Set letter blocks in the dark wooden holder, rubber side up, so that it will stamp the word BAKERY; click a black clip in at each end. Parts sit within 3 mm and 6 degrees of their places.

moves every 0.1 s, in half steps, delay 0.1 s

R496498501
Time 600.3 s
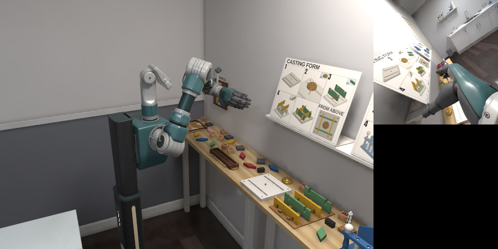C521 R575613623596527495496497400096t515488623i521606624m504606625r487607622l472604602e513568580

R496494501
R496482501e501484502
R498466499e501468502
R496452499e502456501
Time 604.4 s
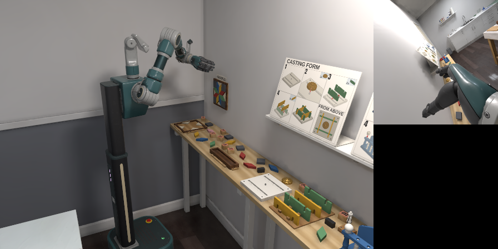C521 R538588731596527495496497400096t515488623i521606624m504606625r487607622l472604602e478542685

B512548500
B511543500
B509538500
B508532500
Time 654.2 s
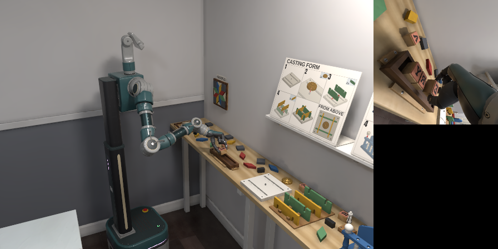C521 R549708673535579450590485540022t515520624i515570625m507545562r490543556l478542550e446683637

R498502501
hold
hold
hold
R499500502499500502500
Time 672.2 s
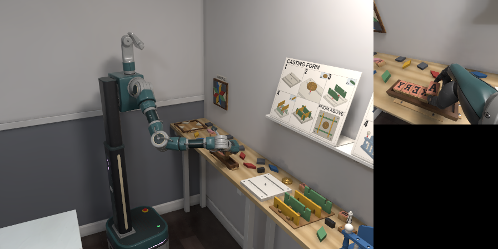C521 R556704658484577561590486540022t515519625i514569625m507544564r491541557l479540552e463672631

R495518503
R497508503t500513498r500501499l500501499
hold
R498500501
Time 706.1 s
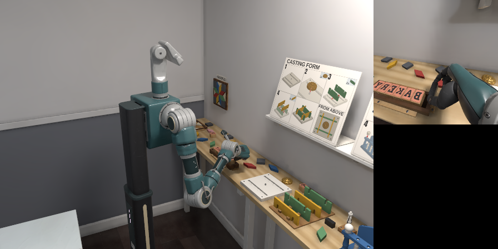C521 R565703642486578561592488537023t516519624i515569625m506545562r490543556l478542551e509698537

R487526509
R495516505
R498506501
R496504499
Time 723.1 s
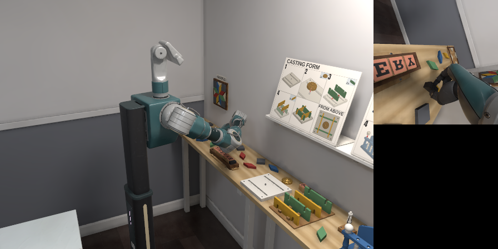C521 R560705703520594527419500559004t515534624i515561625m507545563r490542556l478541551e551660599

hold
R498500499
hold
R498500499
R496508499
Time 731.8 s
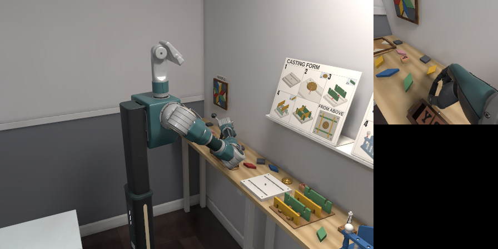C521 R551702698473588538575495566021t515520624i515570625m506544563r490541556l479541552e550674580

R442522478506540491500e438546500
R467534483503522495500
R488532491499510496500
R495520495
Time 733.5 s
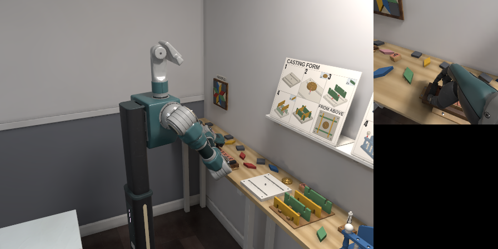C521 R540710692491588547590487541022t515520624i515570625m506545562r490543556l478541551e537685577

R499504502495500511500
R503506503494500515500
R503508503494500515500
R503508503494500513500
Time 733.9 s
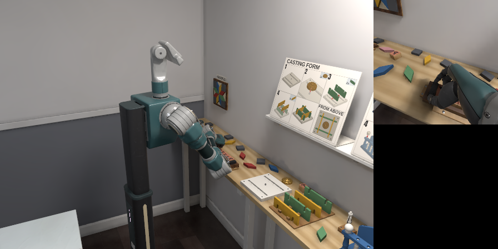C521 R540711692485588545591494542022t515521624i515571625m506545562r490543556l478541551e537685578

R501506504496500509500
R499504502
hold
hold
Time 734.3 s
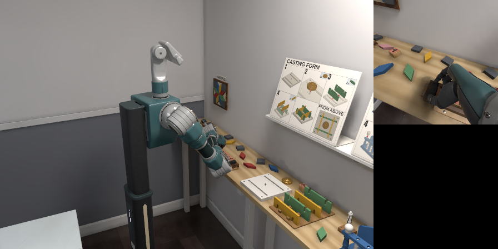C521 R540713693479588542591502542022t515521624i515571625m506545562r490543556l478541551e537684579

hold
hold
R500504500
hold
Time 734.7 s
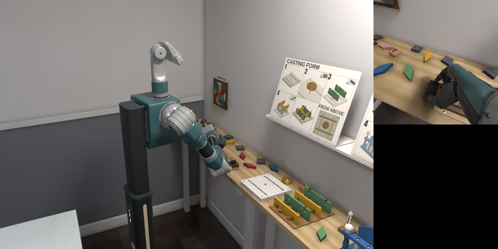C521 R540713693479588542591502542022t515521624i515571625m506545562r490543556l478541551e537684579

hold
R500506500499496498500t499515497i502486497
R500512500501494498500t500520495i503481495
R500516500501494498500t500521495
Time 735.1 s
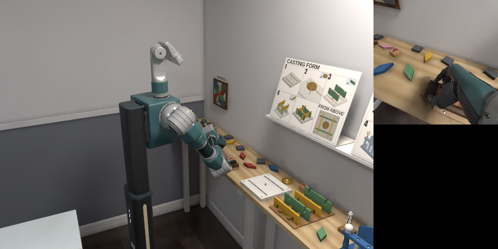C521 R540713693479588542590501543022t516520624i515570625m506545562r490543556l478541551e537684579

R499520498i502481495
R498524499498496499500t498521495
R498526499
Rt500520495i503480495
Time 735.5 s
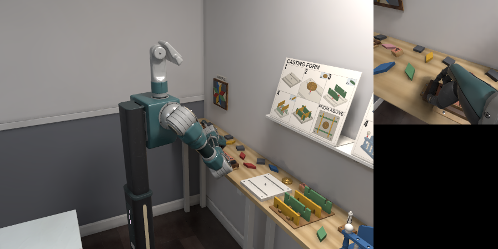C521 R540713693478588543589500546021t518521624i515570625m506545562r490543556l478541551e538684578

hold
hold
R498516501496502499500
R498508501496504499500
R498502501e503498505
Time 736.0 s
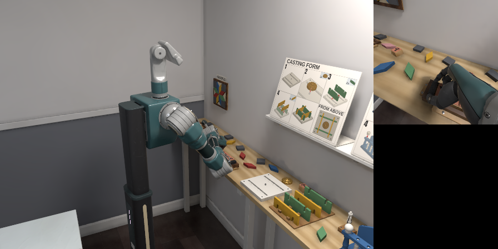C521 R541714693478588542589500546022t519520624i516569625m506545562r490543556l478541551e538684578

R496498501498504501500e503496503
R496496501
R496496501500502500500
R496500501
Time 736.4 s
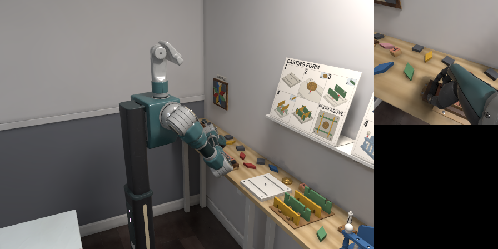C521 R540713693478588541590502544022t517520624i516569625m506545562r490543556l478541551e538684579

R498504501
R498506501
hold
Rt502521495
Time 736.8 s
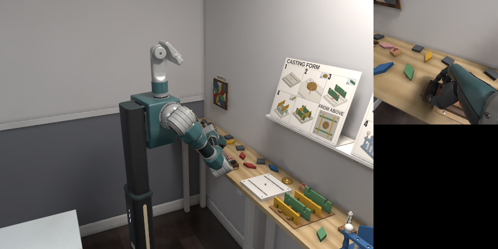C521 R540713693479588542590501544022t517520624i516569625m506545562r490543556l478541551e538684579

hold
R498500501
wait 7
Rt503520496i501482495
R498502501t501510498i500491498
R498504501502500501500t500499500i501500500
Ri501501500
R496504499498500499500t500499500i501502500
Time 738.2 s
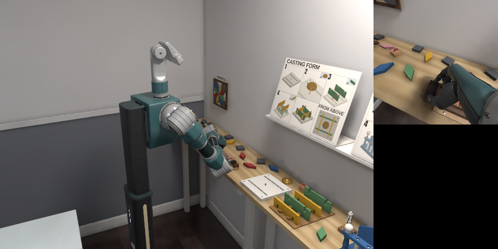C521 R540713693478588542590501544024t517519624i516570625m506545562r490543556l478541551e538684579

R496502501t500498500i500502500
R498498501t500497500i500503500
R498486501t499492500i500511500m500499505r500499502l500499501
R498470499t499487500i499519500m500498507r500498506l501498505
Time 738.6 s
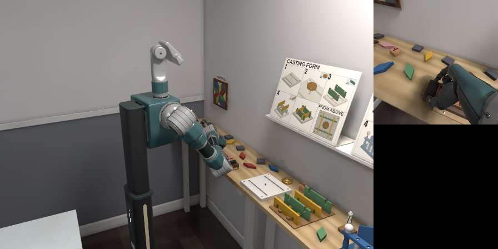C521 R540713693479588541590501544027t517516624i516573625m506545563r490543556l478541551e538684579

R500446492t498484500i499519500m500499509r500498504l500499504
R506430479t499489500i499512500m500500506r500497504l500499503
R521432445500502500500m500501505r500499505l500500502e534488464
R535442414e543490431
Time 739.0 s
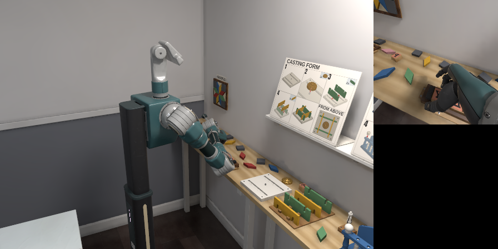C521 R541702690479588542590501544052t515501624i515593626m506543572r490540561l478540555e540682579

R545452392501502498500l501500502e543492408
R545456386r500500502e537490398
R545460386500502500500r500500501l500500502e534484395
R544460390500502500500l500500502e530476394
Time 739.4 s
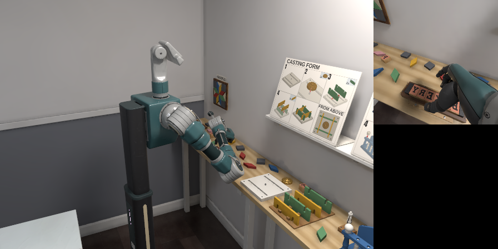C521 R551692668480588542591500542054t515500624i515594626m506544574r490540565l478540557e548680562

R542462395e526472395
R538466403499500498500e520468402
R529472423e513470421
R520480447e507476442
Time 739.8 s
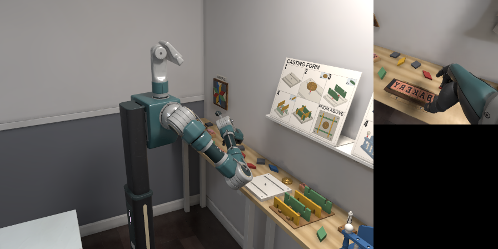C521 R560685647481588543591500541054t515500624i515594626m506544574r490540566l478540559e553675541

R510490472e503484464
R504494485500502500500
hold
R501498496
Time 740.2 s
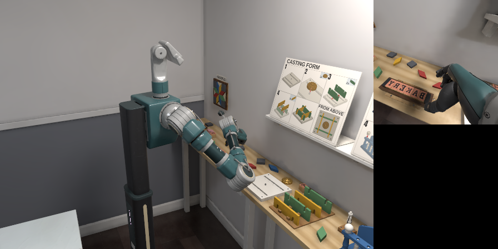C521 R562682641481588543591500541054t515500624i515594626m506544574r490540566l478540559e554672533

hold
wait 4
R496498501
R495496503
hold
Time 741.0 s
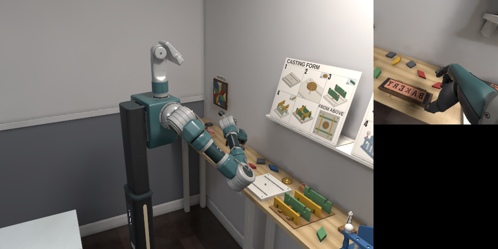C521 R563682640481588543591500540054t515500624i515594626m506544574r490540566l478540559e554671532

hold
hold
hold
hold
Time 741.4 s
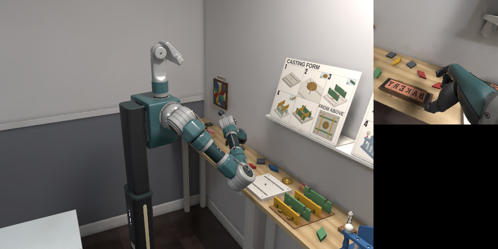C521 R563682641481588543591500540054t515500624i515594626m506544574r490540566l478540559e554671533

hold
hold
hold
hold
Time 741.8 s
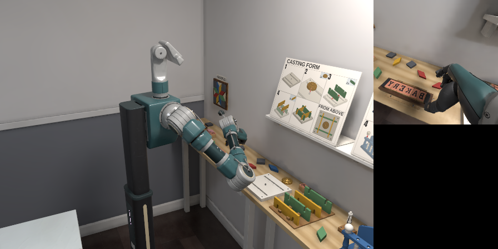C521 R563682641481588543591500540054t515500624i515594626m506544574r490540566l478540559e554671533

hold
hold
hold
hold
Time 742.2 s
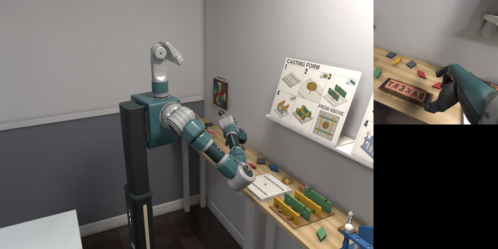C521 R563682641481588543591500540054t515500624i515594626m506544574r490540566l478540559e554671533

done
